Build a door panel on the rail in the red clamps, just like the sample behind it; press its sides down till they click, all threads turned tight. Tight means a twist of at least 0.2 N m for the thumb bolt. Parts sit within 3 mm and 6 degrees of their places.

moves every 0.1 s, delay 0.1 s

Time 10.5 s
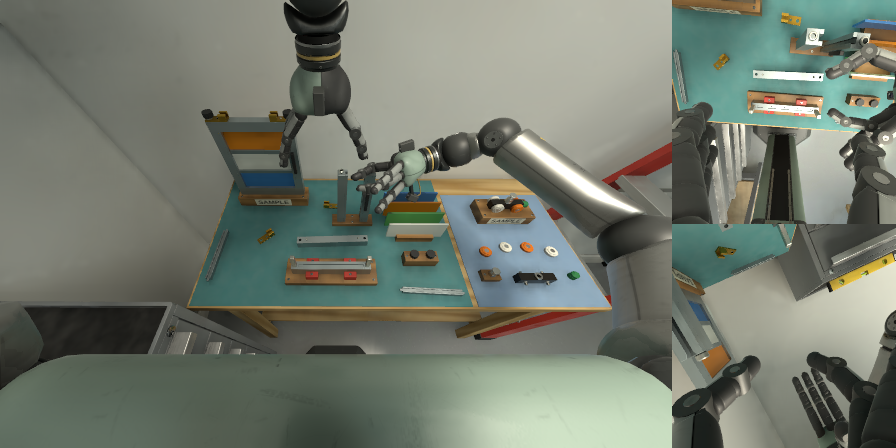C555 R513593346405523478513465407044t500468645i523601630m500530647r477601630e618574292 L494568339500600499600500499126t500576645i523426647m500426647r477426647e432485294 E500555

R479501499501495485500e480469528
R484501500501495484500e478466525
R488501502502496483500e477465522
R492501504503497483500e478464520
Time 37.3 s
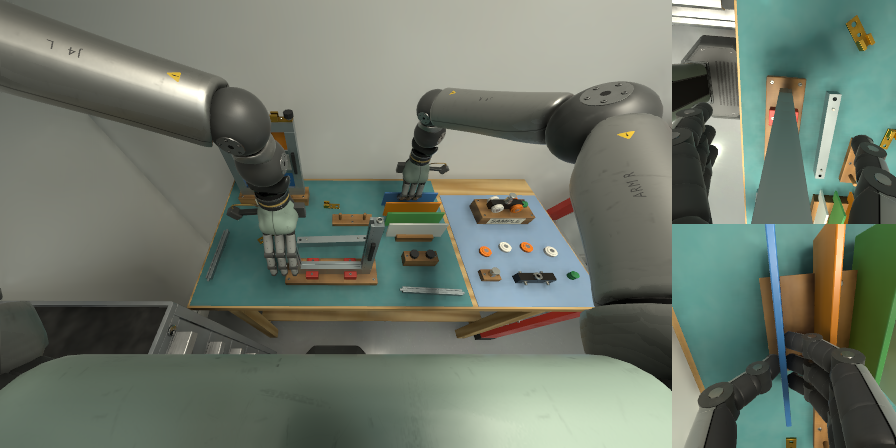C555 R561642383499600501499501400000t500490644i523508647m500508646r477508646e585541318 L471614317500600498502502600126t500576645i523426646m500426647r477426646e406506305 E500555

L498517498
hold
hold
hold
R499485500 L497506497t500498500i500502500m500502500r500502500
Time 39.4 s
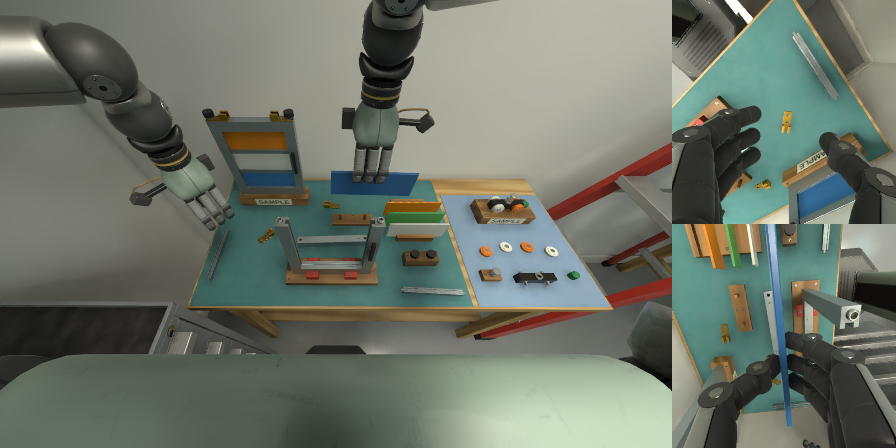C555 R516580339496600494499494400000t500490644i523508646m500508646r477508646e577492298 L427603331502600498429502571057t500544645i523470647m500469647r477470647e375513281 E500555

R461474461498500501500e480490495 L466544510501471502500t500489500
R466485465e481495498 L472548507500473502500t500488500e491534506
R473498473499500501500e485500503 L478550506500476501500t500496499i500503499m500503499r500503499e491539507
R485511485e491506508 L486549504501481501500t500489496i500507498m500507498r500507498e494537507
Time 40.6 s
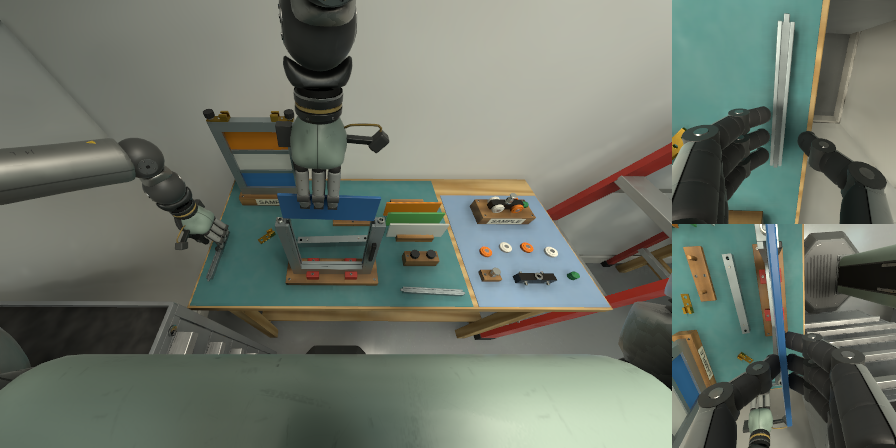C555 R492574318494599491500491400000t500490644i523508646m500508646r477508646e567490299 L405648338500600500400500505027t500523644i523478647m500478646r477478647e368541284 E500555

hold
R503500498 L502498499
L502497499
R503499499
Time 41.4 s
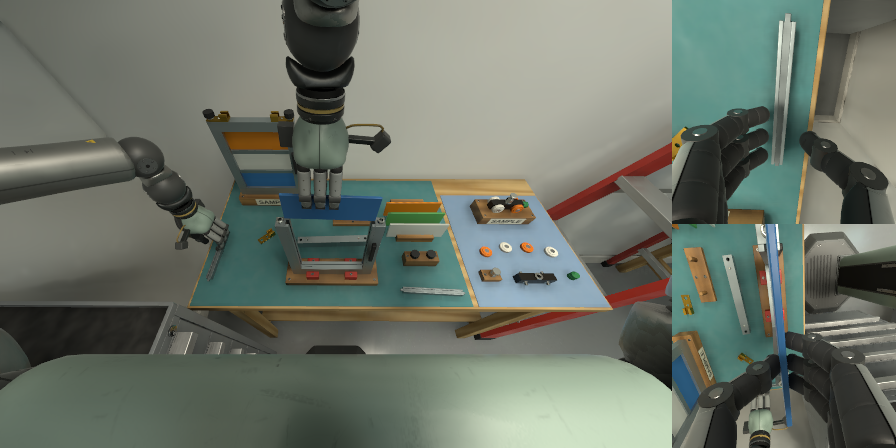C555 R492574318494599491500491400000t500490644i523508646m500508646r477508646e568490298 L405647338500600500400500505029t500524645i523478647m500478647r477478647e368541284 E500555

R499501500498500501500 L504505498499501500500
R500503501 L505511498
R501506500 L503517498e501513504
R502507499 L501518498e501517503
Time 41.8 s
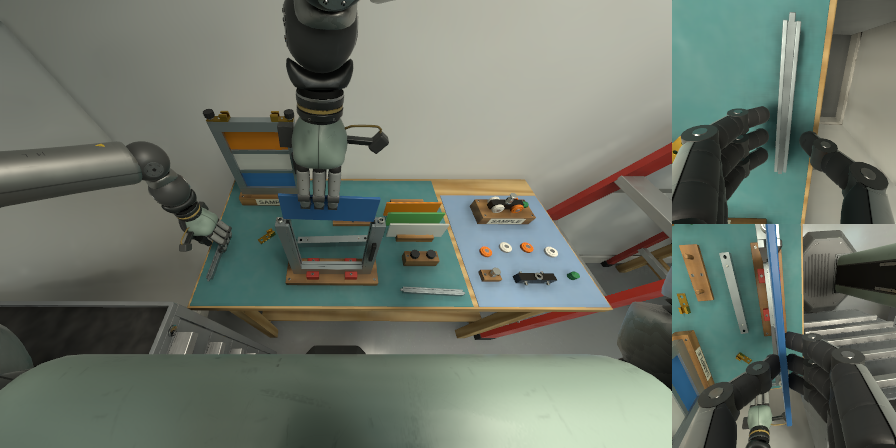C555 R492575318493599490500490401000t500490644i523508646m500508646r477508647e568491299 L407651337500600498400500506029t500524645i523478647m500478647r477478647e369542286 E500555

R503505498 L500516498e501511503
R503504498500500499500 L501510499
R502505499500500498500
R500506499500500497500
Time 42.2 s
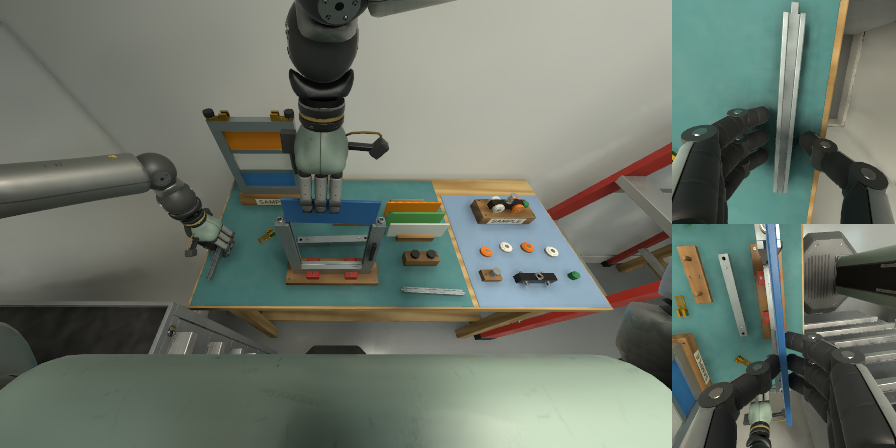C555 R492578318495599489500489401000t500490644i523507646m500508646r477508647e568492300 L407657337500600499400500506029t500524645i523478647m500478647r477478646e369546287 E500555

R498506499500500496500
R498505499 Lr500498500
Lm500499500
R501500499
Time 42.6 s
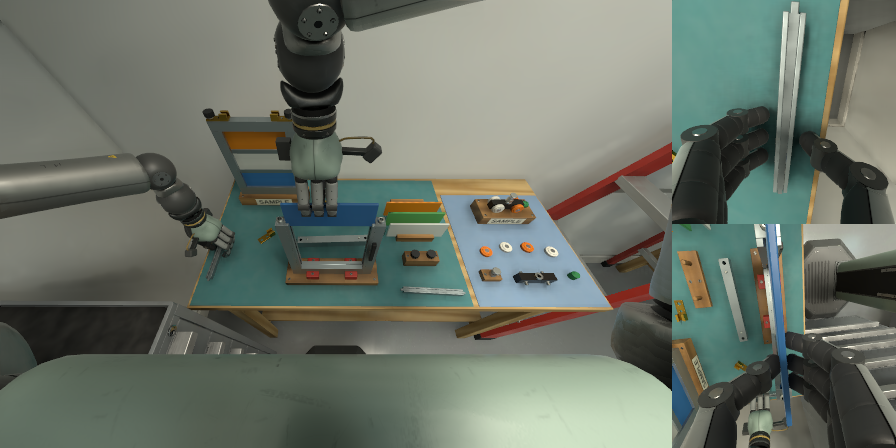C555 R492580318499599489499489401000t500490644i523508646m500508646r477508647e563492301 L407657337500600499400501506029t500524645i523477647m500477647r477478646e370546287 E500555

hold
Li500499500
R501506499 L501500501t500497501i500504500m500503501r500502501
R501517499 L501500502t500494500i500507500m500507500r500506500
R501529499 L501500503t500491500i500510500m500510500r500509500
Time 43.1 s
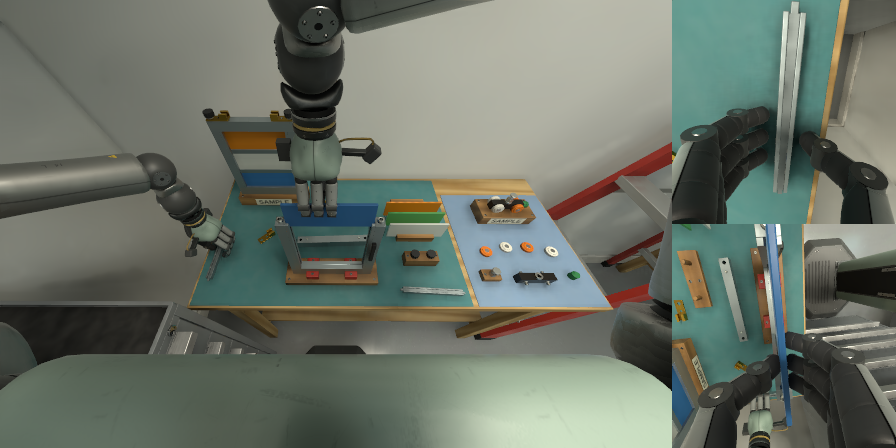C555 R492581318498599489499489401000t500490644i523508646m500508646r477508647e563493302 L407657337500600498400500506029t500524645i523478647m500478647r477477646e370546287 E500555

R500537500 Lt500495500i500505500m500506500r500505500
R500541499 Lt500495500i500505500m500505500r500505500
R500542498e492521514 Lt500495500m500504500r500504500
R500542499e491521513 Lt500490496i500506498m500506498r500504498
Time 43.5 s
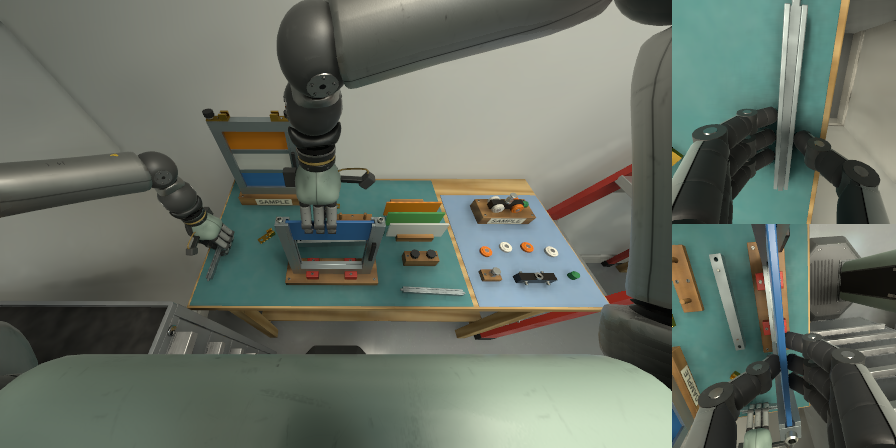C555 R491597318499599489499489401000t500490644i523508646m500508646r477508647e562501308 L407657338500600499400500506017t500519645i523485647m500484647r477484647e370546287 E500555

R500541499e491523513 Lt500482492i500510496m500509496r500508497
R499541499 Lt500475487i500514494m500512495r500512495
R499541499
R499537499 Lm500512495r500512495
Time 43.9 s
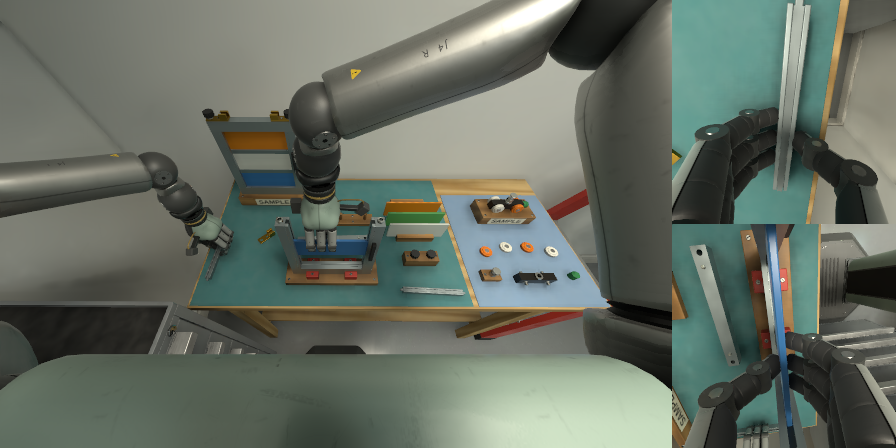C555 R491613318499599489499489401000t500490644i523508646m500508646r477508647e559511314 L406657338500600499400500506011t500516644i523487646m500487646r477487646e370546287 E500555

R499529499
R499521499
R499514499
R498508499
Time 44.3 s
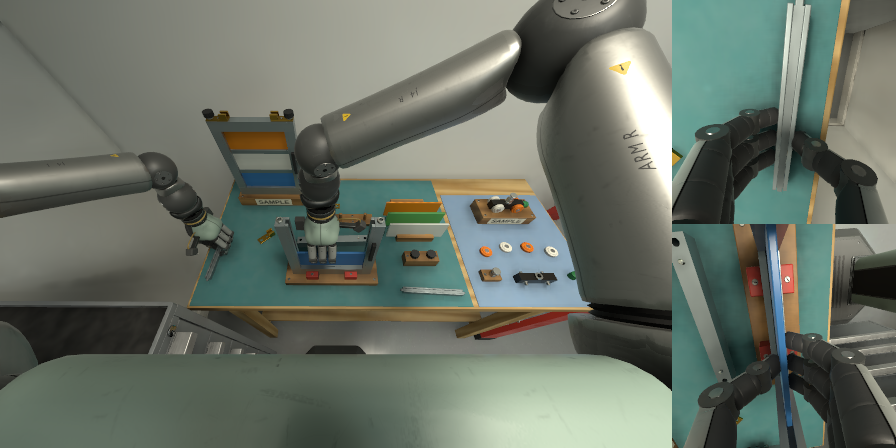C555 R491629318499599489499489401000t500490644i523508646m500508646r477508647e556520317 L406657338500600499400500506010t500515644i523488646m500487646r477487646e370546287 E500555

hold
hold
hold
hold
Rt500516492i500489495m500490496r500489495 L501485499500501500500
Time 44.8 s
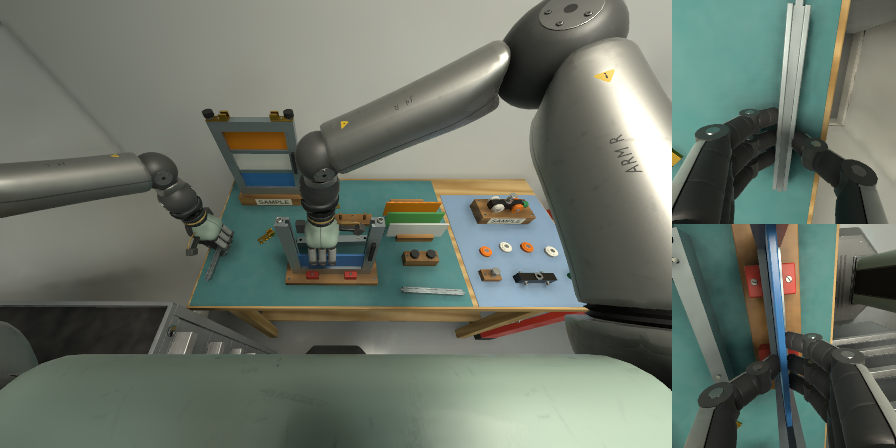C555 R491632318499599489499489401000t500490644i523508646m500508646r477508647e555521318 L406657338500600499400500506010t500515644i523488646m500487646r477487646e370546287 E500555

R499498499t500506498i500496499m500497499r500496499 L503469498500504500500
Rt500499500i500501500m500501500r500501500 L509453498501508499500
L516444496500512499500
Rt500499500 L524442494500515500500e504473500
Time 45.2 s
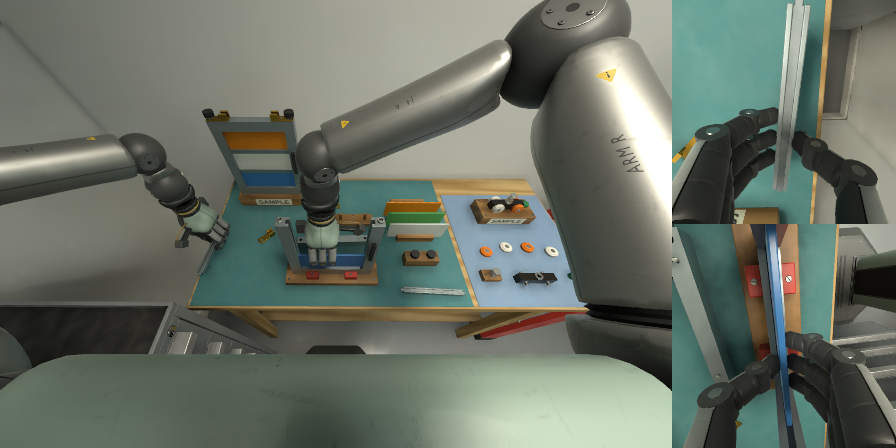C555 R491631318499599489499489401003t500488645i523509647m500509647r477509647e556521318 L409642338501600499401501514010t500515644i523488646m500487646r477487646e368542284 E500555

Ri500501500m500501500r500501500 L531443493500518500500e508469504
R501497499t500498500i500503500m500503500r500503500 L536446492500520500500e513465507
R501495499t500495500i500507500m500506500r500507500 L541448491500522499500e518459508
R501484499t500493500 L543452490500523499500e521460508
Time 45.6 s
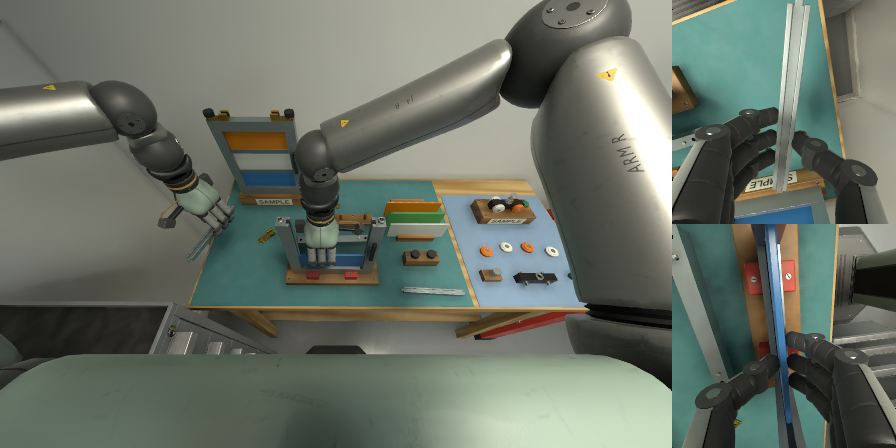C555 R491631318499599489499489401005t500487645i523510647m500510646r477510647e556521317 L420621335501600500407501537010t500515644i523488646m500487646r477487646e371529284 E500555

R502470499t500496500i500504500e504480492 L545454489500523499500e525458508
R504456500t500499500m500502500e508471488 L547457488500524499500e527461508
R507446502501500500500 L548458488500525499500e528468509
R515441505 L550461488500525499500e532465506
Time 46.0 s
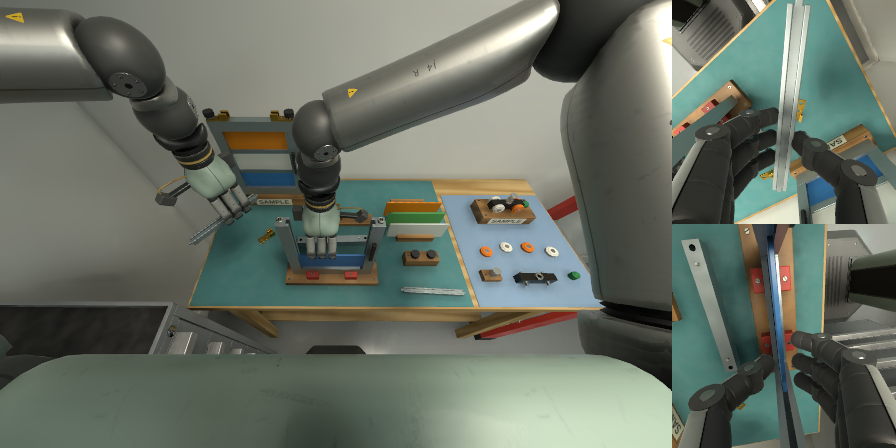C555 R492616319499599490499490401015t500482645i523516647m500515646r477516647e558513314 L442599330502600500429502571010t500515644i523488646m500487646r477487646e381511287 E500555

R522442508502500499500 L552463488500524499500e536464504
R532447513 L554465488500524499500e537470506
R541456516501500500500 L555467488500523498500e537476508
R550469521502500500500 L557471488500522498500e539479508
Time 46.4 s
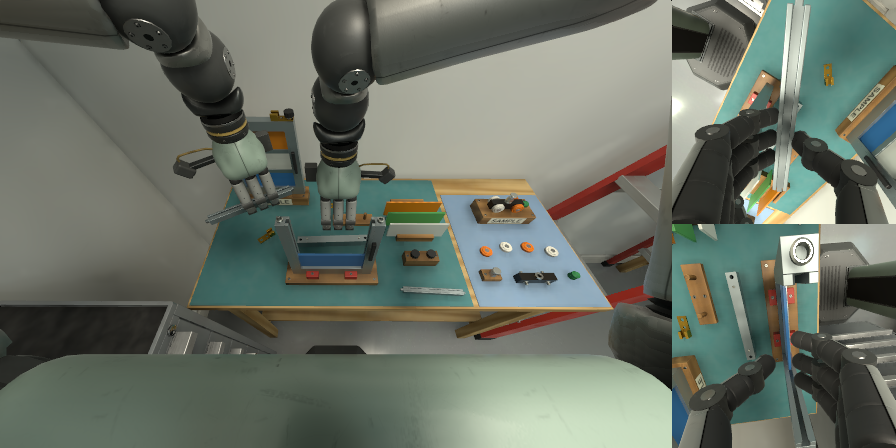C555 R503592324499600492499492400015t500483645i523516647m500516646r477516647e569498305 L464584325503600499460502591010t500515644i523488646m500487646r477487646e395497289 E500555

R555482524502500499500 L557476487500520499500e542482509
R557494525502500499500 L559483486499519499500i500514494r500513495e545487510
R557505525502500499500 L558491486499517499500e546491512
R555517524502500499500 L548507489500513499500e538504518
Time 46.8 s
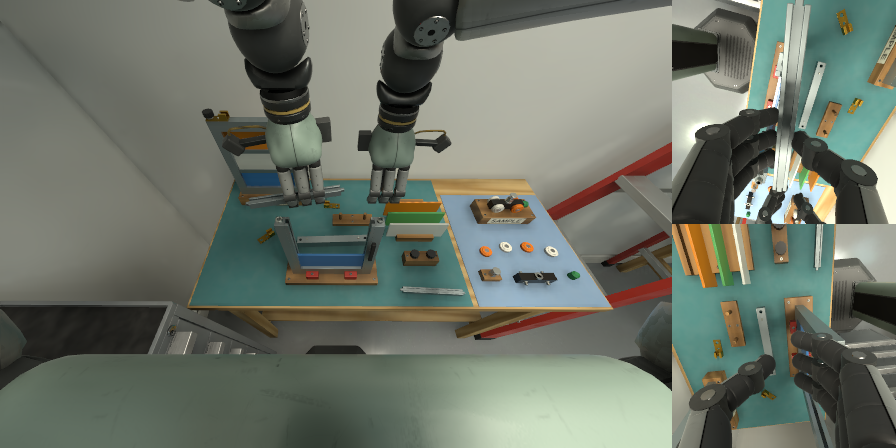C555 R526586334499600495499495400015t500483645i523516647m500516646r477516647e585494297 L488575319504600497488504599010t500515644i523488646m500487646r477487646e413488292 E500555

R552525523503500499500 L534521492500510499500
R547534521 L516526495500506499500
R542540519502500500500 L504523498500503499500
R534546516502500500500e520532509 L499513499
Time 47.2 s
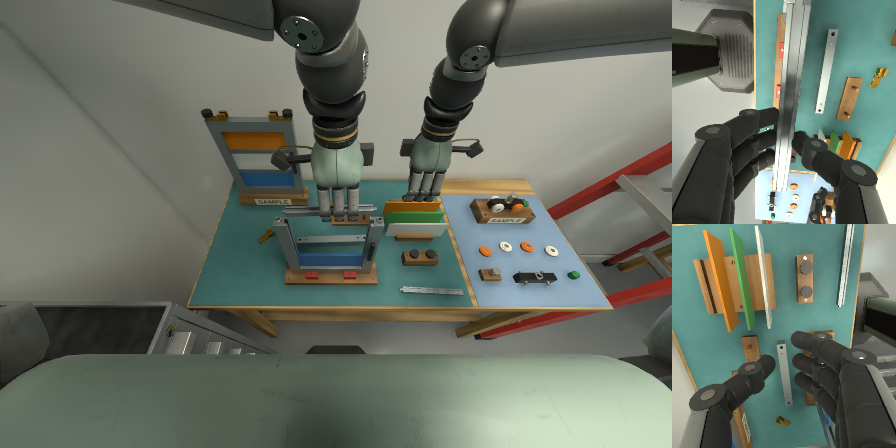C555 R548599344499600497499497400015t500483645i523516647m500516646r477516647e598501295 L501583316504600496502504600010t500515644i523488646m500487646r477487646e426491299 E500555

R528552513503500499500e518538512 L498504498
R520554508e515543514
R512551505502500500500e509539513
R505541502e505532510 L499499499
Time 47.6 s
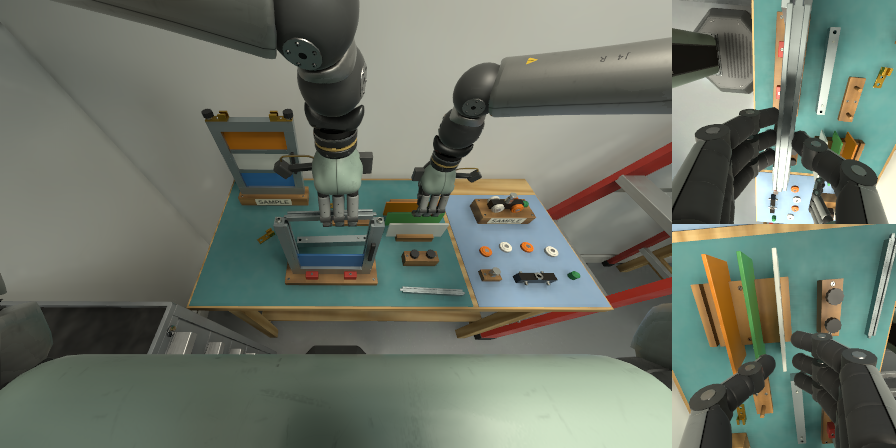C555 R560622349500600500499500400015t500483645i523516647m500516646r477516647e606517299 L501586316505600496502504600010t500515644i523488646m500487646r477487646e426493301 E500555

R500527500e503526507
R498512499e502516504
Re500505502
R499499499
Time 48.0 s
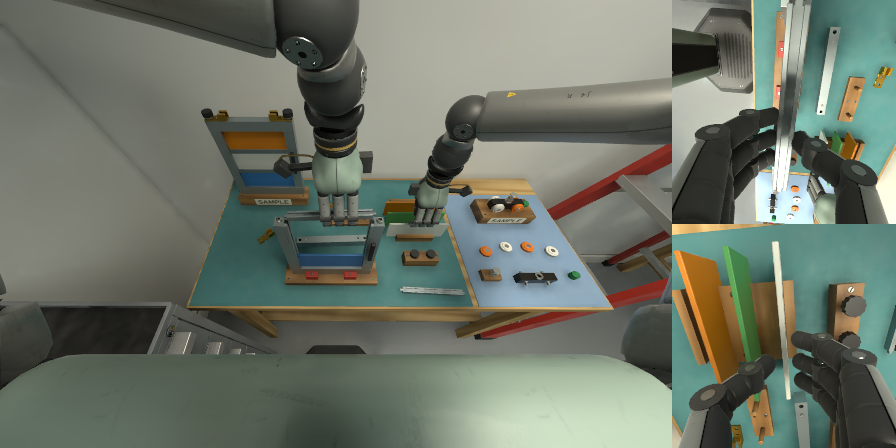C555 R561632350500600501499501400015t500483645i523516647m500516646r477516647e608528302 L501586316505600496502504600010t500515644i523488646m500487646r477487646e426493301 E500555

hold
hold
hold
R498498499 L498499499
R497498499 L497500499
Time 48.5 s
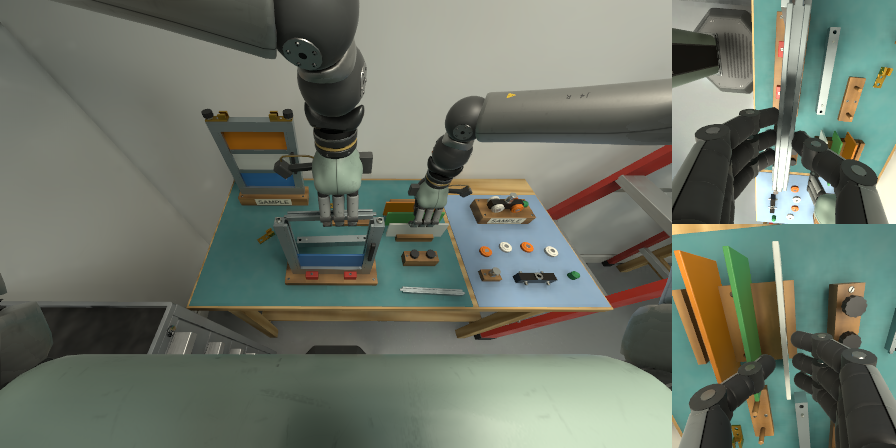C555 R561632350500600501499501400015t500483645i523516647m500516646r477516647e608528302 L501586316505600496502504600010t500515644i523488646m500487646r477487646e426493301 E500555

R497498499
hold
hold
R499512498 L501500498500499501500
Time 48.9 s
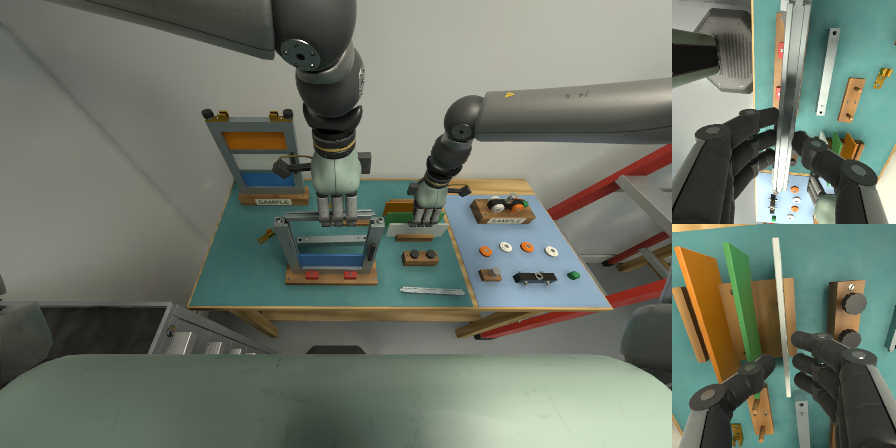C555 R561632350500600501499501400015t500483645i523516647m500516646r477516647e608528303 L501586316505600496502504600010t500515644i523488646m500487646r477487646e426493301 E500555

R499524498 L502502498
R499525498 L501506499
R498517499500500501500 L499508499
R499508499 L497506499
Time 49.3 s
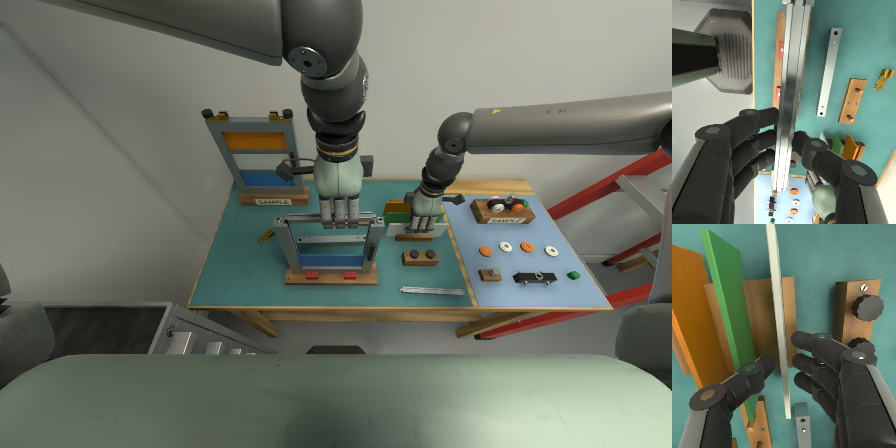C555 R560641349500600500499500400015t500483645i523516647m500516646r477516647e607532304 L501588316504600496501504600010t500515644i523488646m500487646r477487646e427493302 E500555

R499502498 L496504498
L496504498500500502500
L498505499500500503500
L500506500500499504500
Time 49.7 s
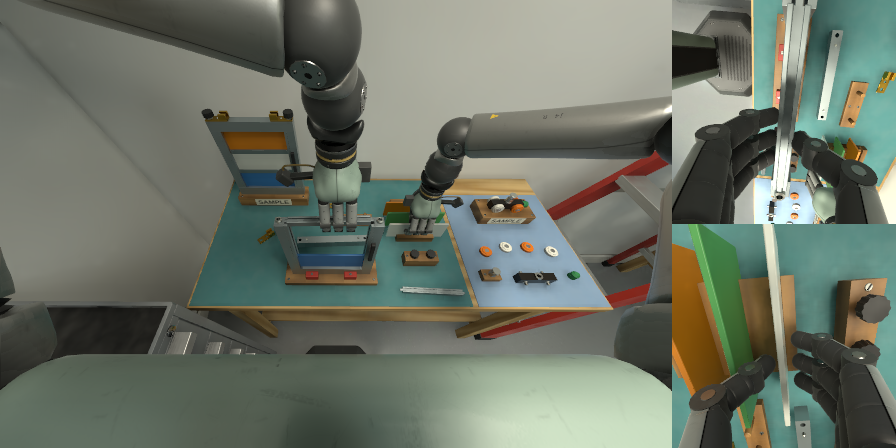C555 R560643349499600501499501400015t500483645i523516647m500516646r477516647e607534305 L500590316503600496501504600010t500515644i523488646m500487646r477487646e428495303 E500555

L500507499500500503500
L500504499500500502500
hold
L499499498
